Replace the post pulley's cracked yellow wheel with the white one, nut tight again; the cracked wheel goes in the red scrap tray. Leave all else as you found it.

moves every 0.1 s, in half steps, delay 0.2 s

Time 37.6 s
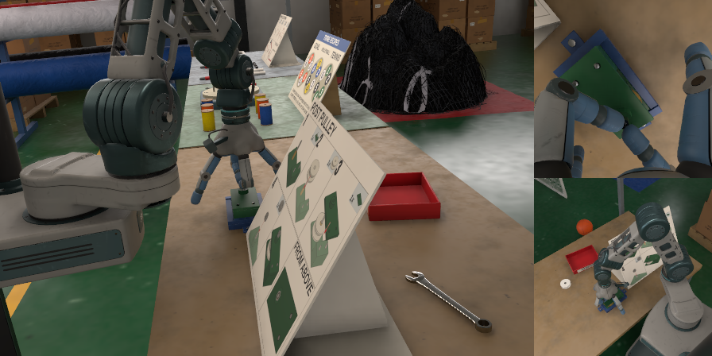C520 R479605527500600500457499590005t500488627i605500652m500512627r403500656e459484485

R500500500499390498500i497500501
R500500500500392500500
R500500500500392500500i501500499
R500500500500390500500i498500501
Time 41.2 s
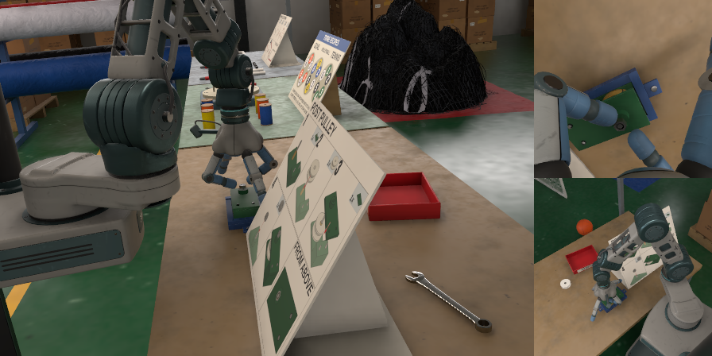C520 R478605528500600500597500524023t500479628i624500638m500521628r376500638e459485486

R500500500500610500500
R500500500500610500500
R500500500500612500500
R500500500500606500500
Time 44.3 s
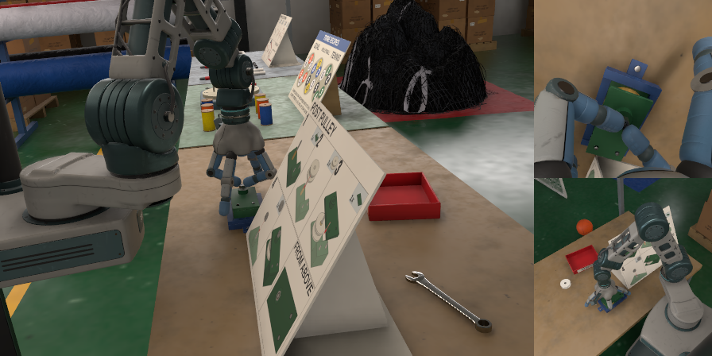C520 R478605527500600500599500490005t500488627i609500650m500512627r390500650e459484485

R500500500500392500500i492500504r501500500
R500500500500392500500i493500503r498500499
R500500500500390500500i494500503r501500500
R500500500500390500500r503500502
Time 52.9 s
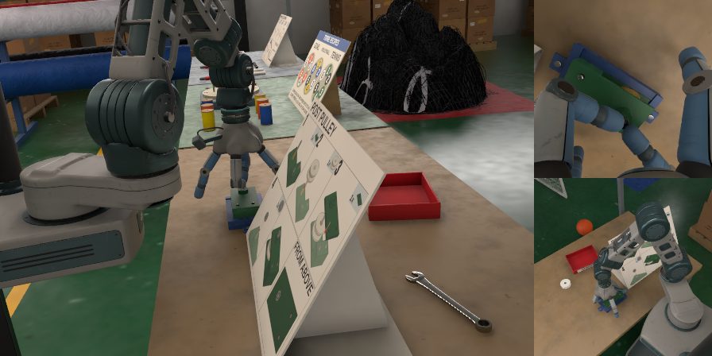C520 R478605527500600500490500600005t500488627i598500656m500512627r402500655e459484485

R500500500499392498500
R500500500500392500500
R500500500500392500500e499508496
R500500500500392500500
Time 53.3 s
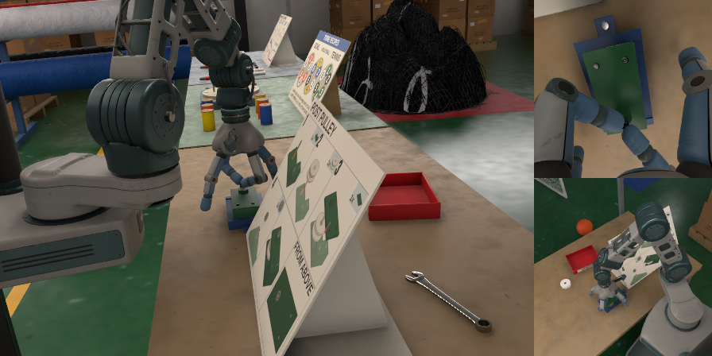C520 R479604527500600500423500563005t500488627i598500656m500512627r402500655e459484485

R500500500500392500500
R500502500500392500500
R500500500500392500500
R500500500500392500500
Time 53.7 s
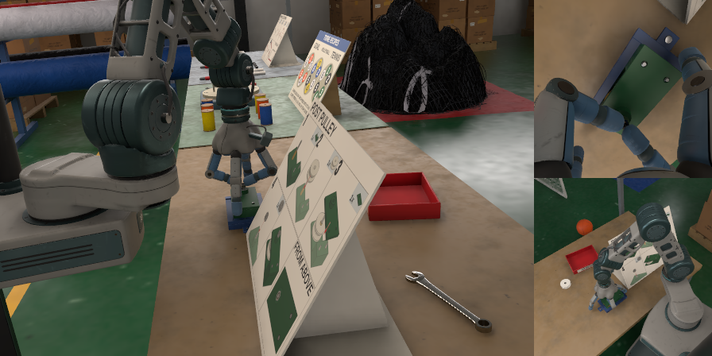C520 R479604527500600499401500489005t500488627i598500656m500512627r402500655e459485485

R500498500500416500500
R500494500500458500500
R500492500
R500492500
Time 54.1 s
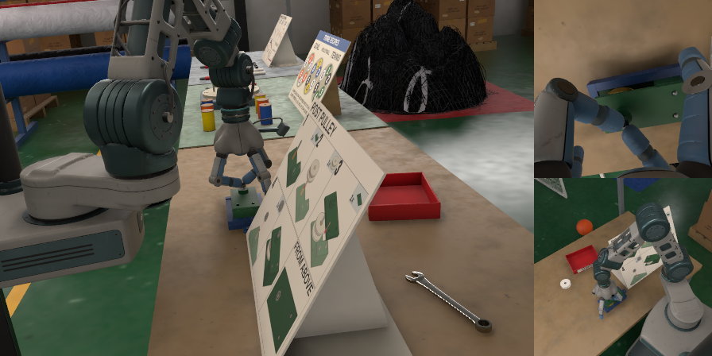C520 R479604527500600500429500430005t500488627i598500656m500512627r402500655e458484484

R500492500
hold
hold
hold
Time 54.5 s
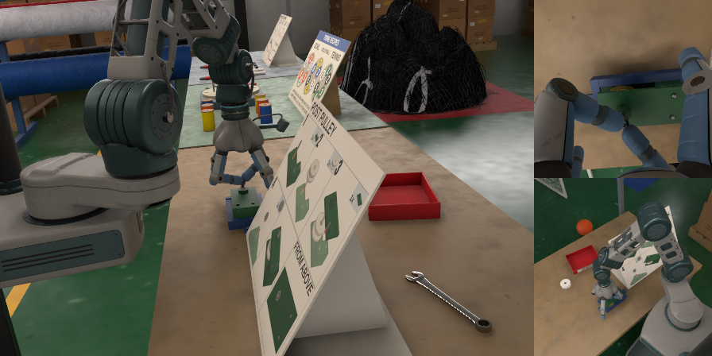C520 R479603527500600500430500429005t500488627i598500656m500512627r402500655e458484483

R502498479500496500500
R505496459500492500500
R506504451500492500500
R505518459500494500500
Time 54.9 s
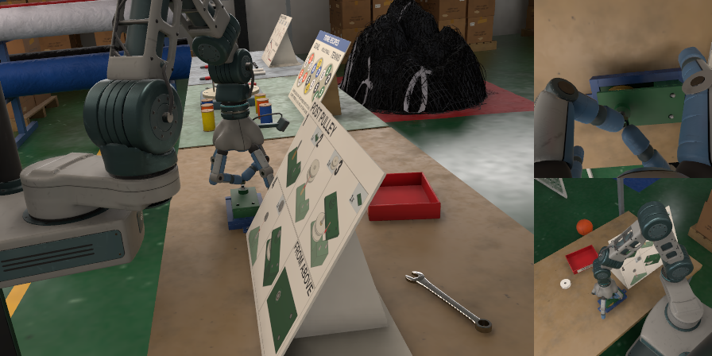C520 R479602524500600499431500427005t500488627i598500656m500512627r402500655e457483480

R504528475500496500500
R502530489
R500518497
hold
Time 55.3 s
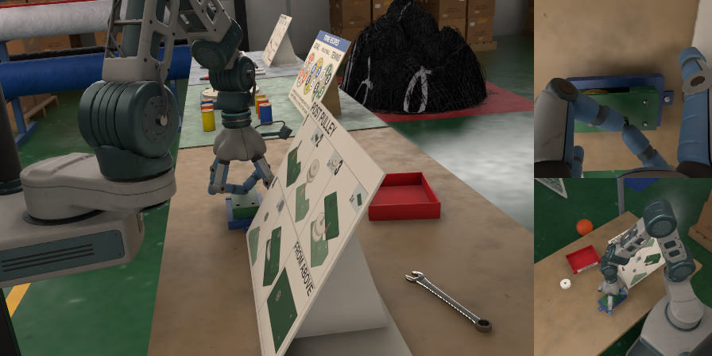C520 R480606517500600500434500425005t500488627i598500656m500512627r402500655e459484480

hold
R500500500m500497497
Rt500501499m500499499
Rt500499500m500501500
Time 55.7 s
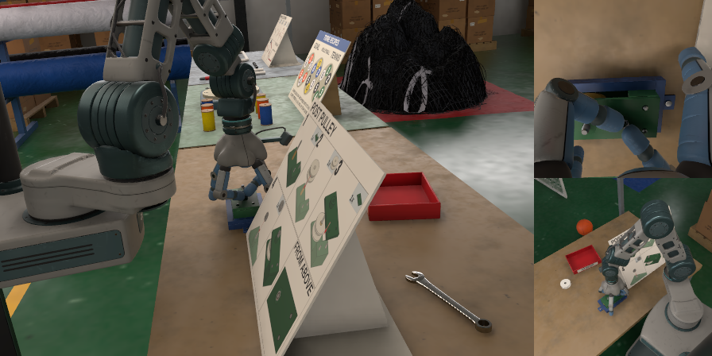C520 R480608517500600500434500425005t500488627i598500656m500512627r402500655e459484480

Rt500496500m500503500
Rt500494500m500506500
Rt500493500i513500493m500507500r488500493
Ri515500491r485500491
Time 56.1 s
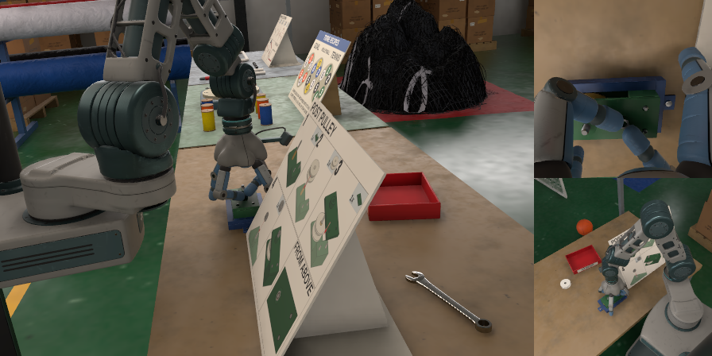C520 R480608517500600500434500425010t500485627i598500656m500514627r402500655e459484480

Ri515500491r481500488
R498496501i514500490r484500489
R499478508i511500491r488500492
R497458517i510500492r492500494
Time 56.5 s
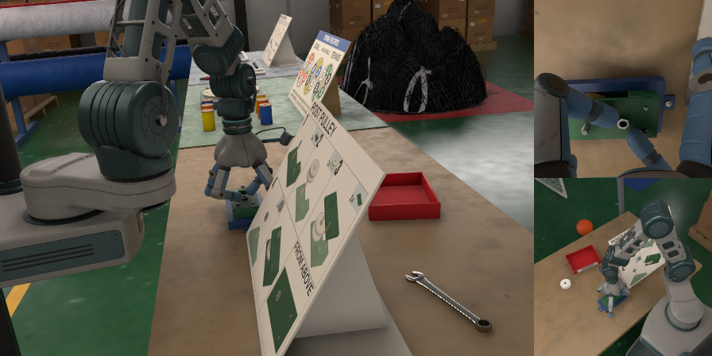C520 R480608517500600500434500425020t500480627i614500646m500519627r384500645e459484480

R498456524
R498468524r498500498
R499484516
hold
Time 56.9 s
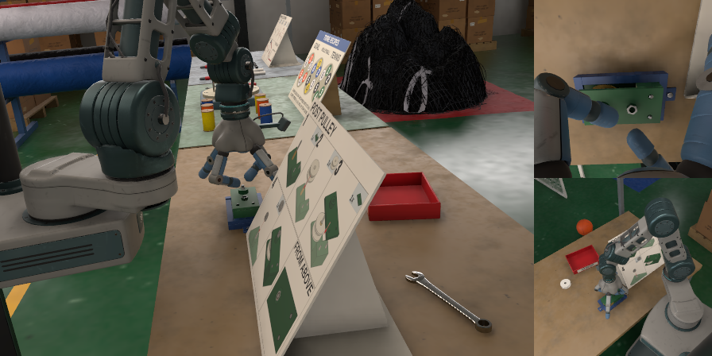C520 R479600521500600500434500425020t500480627i623500639m500520627r377500639e456482478

hold
hold
Rt500498504i499500501m500502504r501500501
Rt500484520i492500507m500516520r508500507
Rt500461531i481500514m500544532r519500514
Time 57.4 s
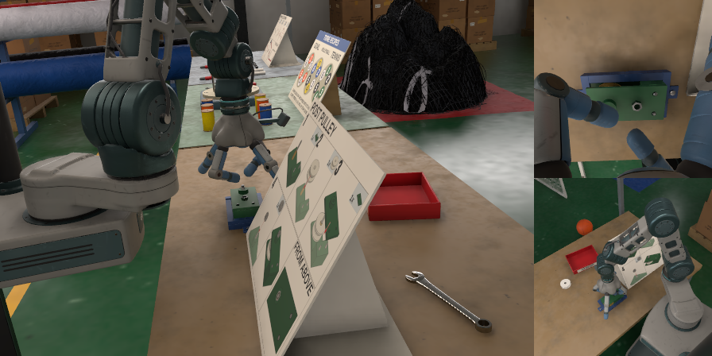C520 R479599522500600500434500425021t500480628i624500638m500520628r376500639e456482478

Rt500437526i474500517m500562527r526500517
Rt500444512i476500514m500556514r524500514
Rr515500507
Rt500485497m500520497
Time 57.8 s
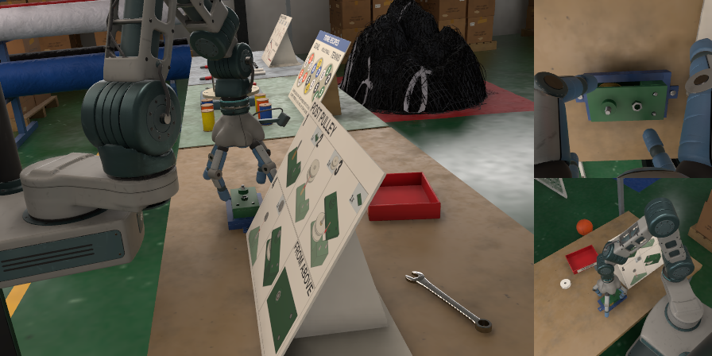C520 R479599522500600500434500425133t500422660i601500654m500573661r399500655e456482478

Ri497500501r503500501
Rt500497499
R500500500500504500500t500511500i488500500m500490499r512500500
R500500497500512500500r512500500
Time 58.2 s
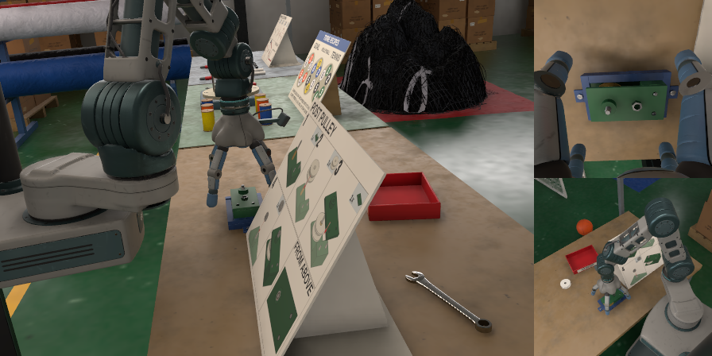C520 R479599522500600500434500425160t500407658i593500658m500592658r406500657e456482478

R500498497500522500500t500511499i489500499r511500499
R501498494500528500500t500510499i490500499m500490499r510500499
R501500494500528500500t500511500i489500500m500489500r511500500
R501500494500526500500t500512500i488500500m500488500r512500500
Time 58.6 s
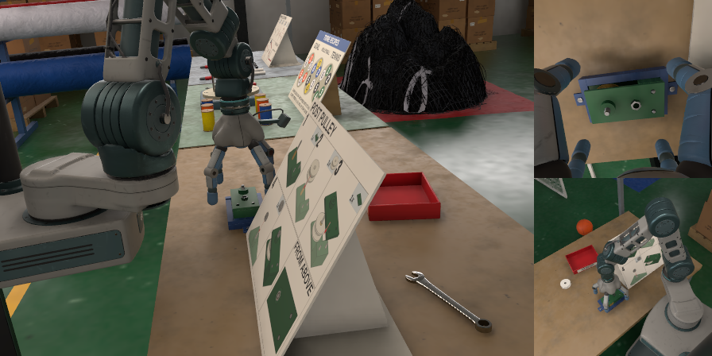C520 R479599521500600500424500435140t500421657i580500658m500580658r420500657e456481477

R500500497500522500500t500512500i488500500m500488500r513500500
R500500497500516500500t500511500i489500500m500489500r512500500
R500500500500534500500t500505500i490500500m500490500r505500500
R500498500500572500500t500504500i495500500m500495500r505500500
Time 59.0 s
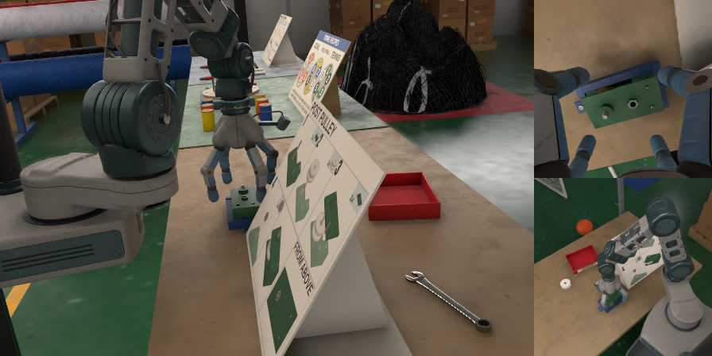C520 R479599521500600500415500448112t500436657i567500658m500566658r434500657e456481477

R500500500500576500500t500501500i500500499m500500499r501500500
R500500500500542500500t500504500i496500500m500496500r507500500
R500500500500512500500t500501500i498500500m500498500r503500500
Rt500503500i494500500m500494500r505500500
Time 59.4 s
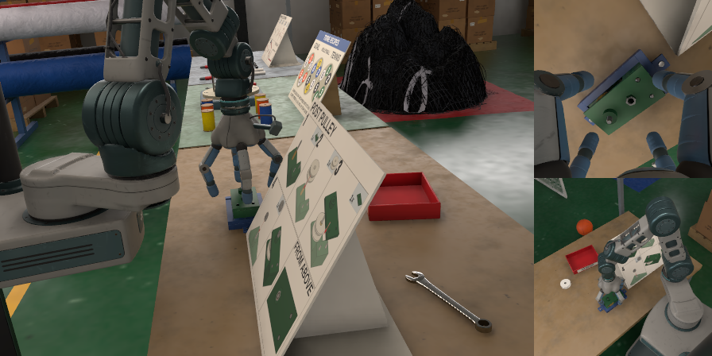C520 R479599521500600500401500488104t500439658i562500657m500562657r438500657e456481477

Rt500499500i499500500m500499500r499500500
R499504498500500500500r499500500
R500514497t500499500m500502500r499500500e504512502
R500520497i501500500e505512506
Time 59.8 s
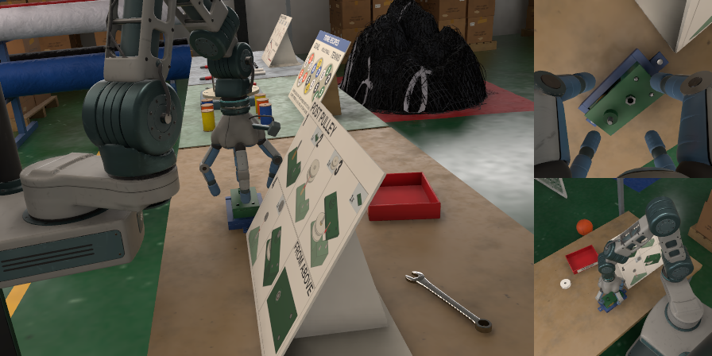C520 R479599521500600500401500488099t500440658i559500657m500558657r440500657e456481477

R499516498
R500510500
R500506500
hold
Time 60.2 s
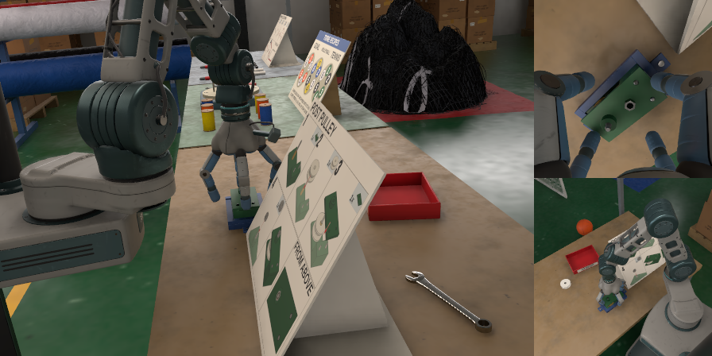C520 R479602521500600500401500488101t500440658i560500657m500560657r440500657e457483478

hold
Rt500506500m500494500r506500500
Rt500512500m500488500r512500500
Rt500512500m500488500r512500500
Rt500512500m500488500r512500500
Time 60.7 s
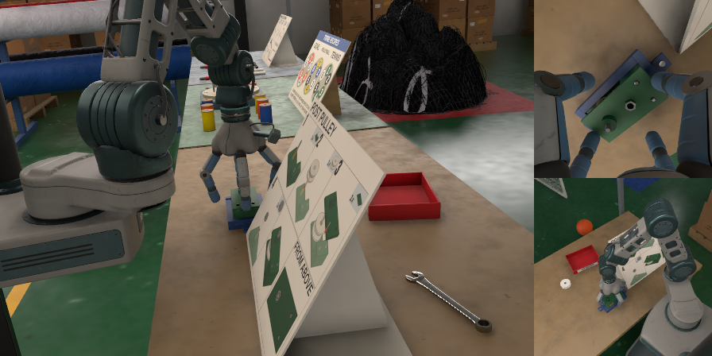C520 R479602520500600500401500488096t500443658i560500657m500558657r440500657e457483478

Rt500512500i499500500m500488500r512500500
Rt500512500m500488500r512500500
Rt500513500m500488500r512500500
Rt500513500i499500500m500488500r499500500
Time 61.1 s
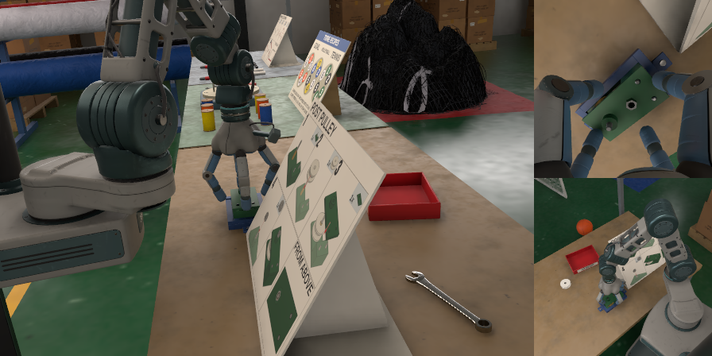C520 R479602521500600501401500488066t500458658i562500657m500543658r448500657e457483478

Rt500513500i499500500m500488500r499500500
Rt500504500m500488500
Rt500502498i495500500m500497498r505500499
Rt500503497i489500500m500493496r512500498
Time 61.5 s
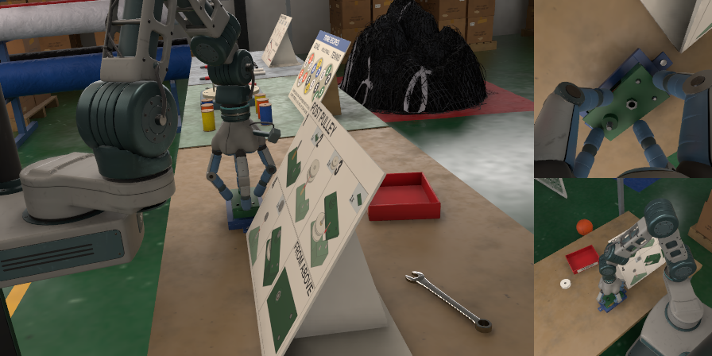C520 R479602521500600501401501488039t500472658i562500657m500531658r448500658e457483478

Rt500505497i488500500m500494496r513500498
Rt500506498i489500499m500493497r514500498
Rt500507498i490500500m500492497r515500498
Rt500508497i491500499m500491496r517500497
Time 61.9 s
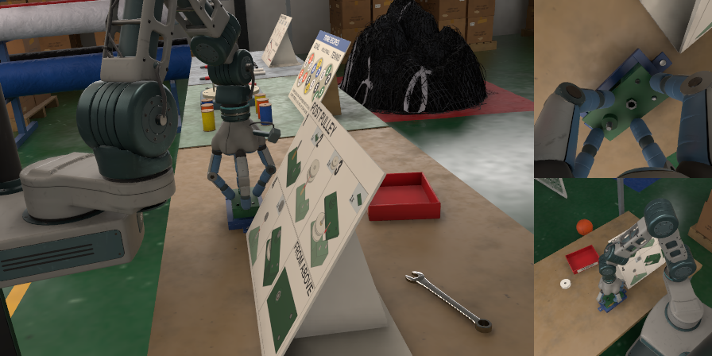C520 R479602521500600501401500488036t500472657i556500657m500527656r448500657e457483478

Ri490500499m500490496r518500497
R500504497t500509496i488500499m500488495r519500496
R500496497t500510496i487500499m500487495r521500496
R500488497t500511496i486500498m500486494r522500496
R500476497
R500468497
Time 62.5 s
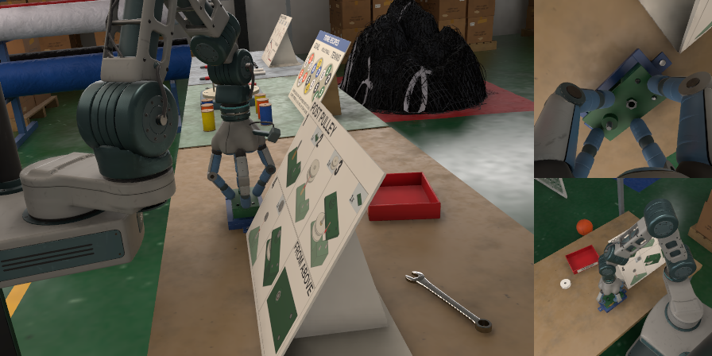C520 R479601521500600500401500488036t500473657i554500657m500527656r449500657e457482477

R500466497
R502470499
R502482499
hold
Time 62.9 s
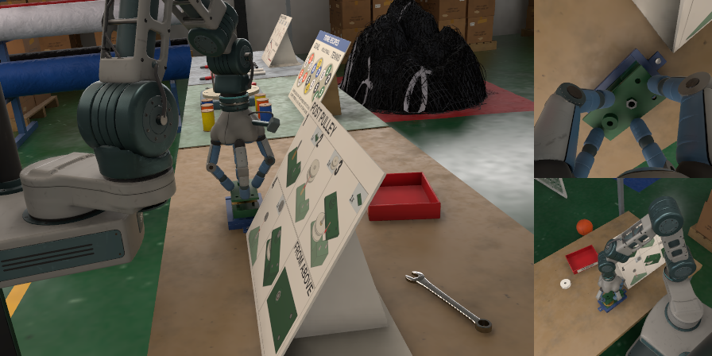C520 R479595520500600500401500488036t500473657i554500657m500527656r449500658e455480473

R498498501
hold
R501500504
R503502525
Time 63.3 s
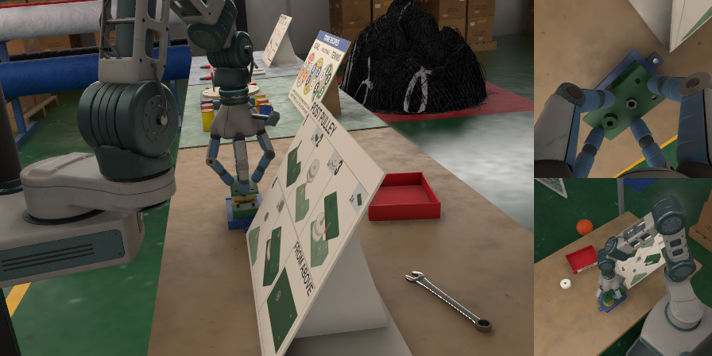C520 R479593520500600500401500488036t500473657i554500657m500527656r449500658e454480473

R506502552500498500500
R507500577500496500500
R509500590500494500500
R510502594500494500500
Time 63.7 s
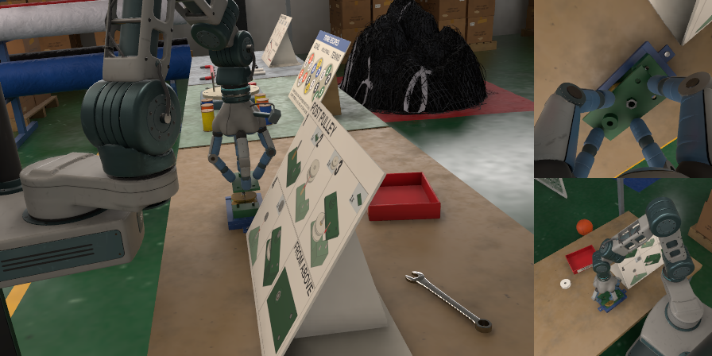C520 R480594530500600500401500487036t500473657i554500657m500527656r449500658e457482480

R510502594502494499500
R510502594502494499500
R510502594502494499500
R509508593500494500500
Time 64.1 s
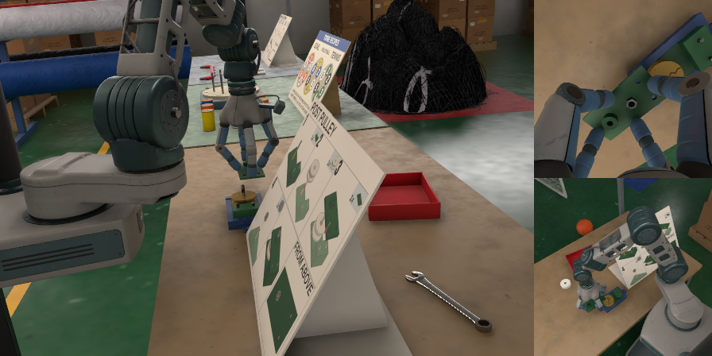C520 R482594550500600500402500483036t500473657i554500657m500527656r449500658e461486496

R507518584
R506540558502498499500
R503556530502498499500
R503556510
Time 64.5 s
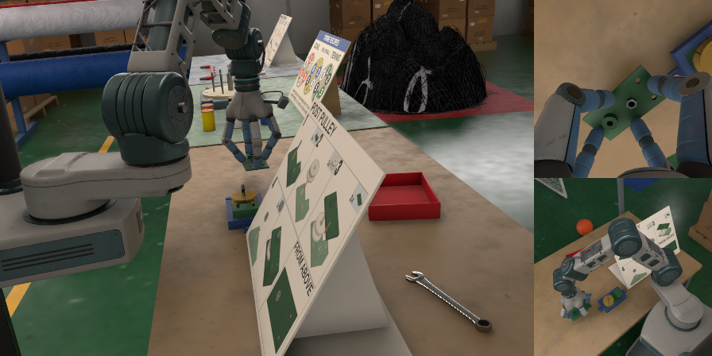C520 R484599567500600499402499480036t500473657i554500657m500527656r449500658e464493511

R500546503
R500534500
R500524497e503516500
R502512499
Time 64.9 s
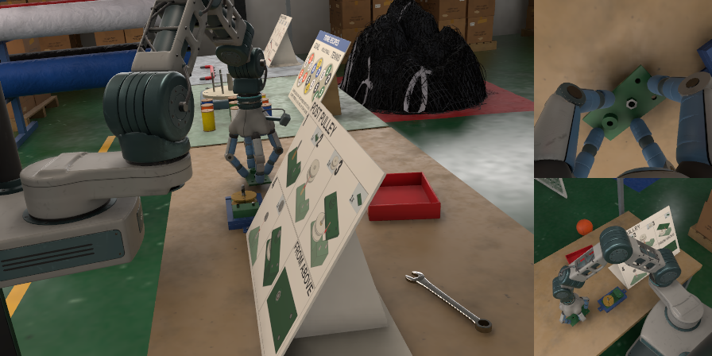C520 R484609569500600499402500479036t500473657i554500657m500527656r449500658e465498517

hold
hold
Rt500510495m500487494r521500495
R499500498t500500499i491500499m500498498r514500498
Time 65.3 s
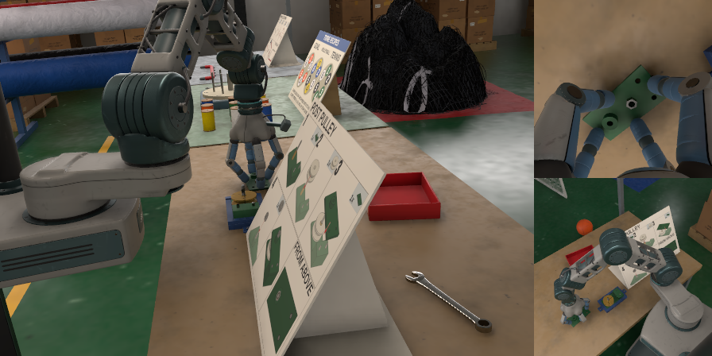C520 R484611569500600500402500479036t500473657i554500657m500527656r449500658e465499516

Rt500480501i501500500m500519502r499500500
Rt500469501i508500500m500534501r489500500
Rt500467501i509500500m500535502r487500500
Ri509500500m500523500r485500500
Ri504500500r492500499
